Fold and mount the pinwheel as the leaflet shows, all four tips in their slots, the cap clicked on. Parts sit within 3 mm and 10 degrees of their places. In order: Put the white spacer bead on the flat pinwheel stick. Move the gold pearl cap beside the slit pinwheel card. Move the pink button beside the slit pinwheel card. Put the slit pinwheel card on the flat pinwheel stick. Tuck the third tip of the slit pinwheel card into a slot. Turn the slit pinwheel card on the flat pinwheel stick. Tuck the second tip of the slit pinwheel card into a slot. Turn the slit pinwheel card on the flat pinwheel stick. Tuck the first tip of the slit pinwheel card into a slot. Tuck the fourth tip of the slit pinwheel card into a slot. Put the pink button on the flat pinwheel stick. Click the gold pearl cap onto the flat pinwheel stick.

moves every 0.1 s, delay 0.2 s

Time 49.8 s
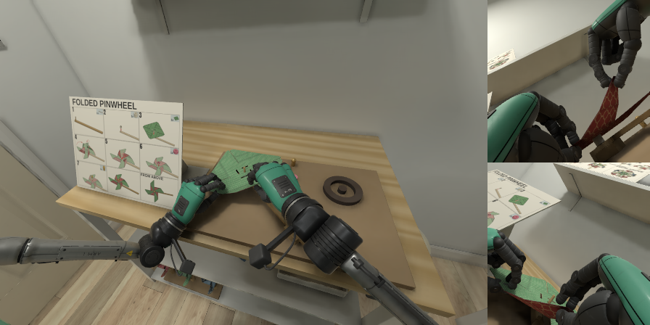C539 R501582328471571564470430565003t515536624i524553625m506554625r490540566l479539559e583595229 L477594337559534573474594477000t515463624i522452618m505452615r490460566l478461559e382548271 E517526

R498498506487500494500t501506498i499497499m500499499r500500498l500500499
R497499508484500493500t501507497i499497498m500498498r500500497l500500497
R496498509482500492500t501509497i499495498m499496498r500500497
R495500510482500492500r500500497l501500497
R495500510482500492500t501508498m500496499r500500497
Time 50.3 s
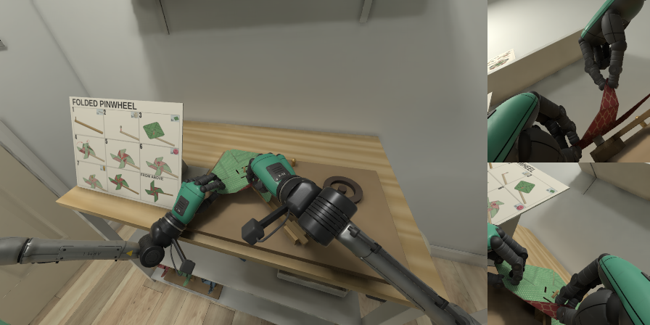C539 R500581330478584550466445576000t515539624i524551625m506552625r490540565l479539558e582590241 L477594337559534573474594478000t515463624i522452618m505452615r490460566l478461559e382548271 E517526

R495502510482500492500r500500497l501501498
R496502510482499492500r500500497l500500498
R496504510482499492500
R495504510482500492500r500501498l500501498
R495505510482500492500
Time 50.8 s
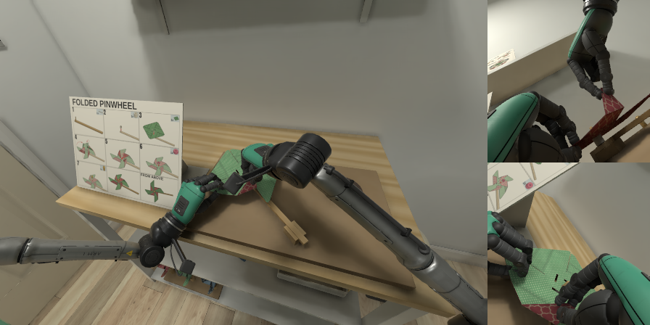C539 R499583334492598518459480589000t515539625i524551625m507552625r490540560l479540554e572578259 L477594337559534573474594478000t515463624i522452618m505452615r490460566l478461559e382548271 E517526

R494506510483500492500
R495506510484500492500r499501499e480472520
R496505508488500494500e486474516
R497502505492500496500e492480511
R499502502496500498500e496490505
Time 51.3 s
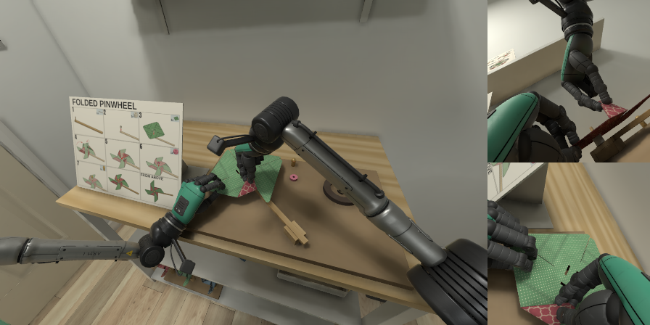C539 R497586338506599488459513590000t515539625i524551626m507552626r490541558l479541552e562565269 L477594337559534573474594478000t515463624i522452618m505452615r490460566l478461559e382547271 E517526

hold
hold
hold
R499499500t502507498i499496499m499497498
Rt500502499i500499499m500499499e503495501
